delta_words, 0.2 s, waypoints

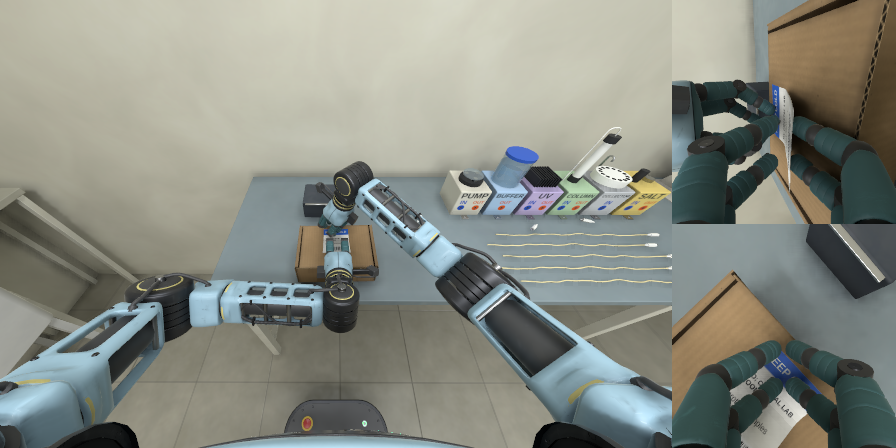R -12 513 448, -23 95 21, 66 0 75, 3, tips 19 -10 131, 19 9 131, -19 9 131, -19 -9 131. L 3 504 360, -3 44 90, 2 90 -44, 9, tips 19 12 130, 19 -13 131, -19 -13 130, -19 12 130. Base. Head 0 48. Camera 617, 0 74 67, 100 0 0

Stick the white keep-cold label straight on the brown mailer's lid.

R down 6 tipaway 0 open 1t500500500i500500500m500501501r500500500 L down 1 away 1 tipnear 11 tipright 1 open 27t500518500i500490500m500490500r500519500 B500500500 E500500
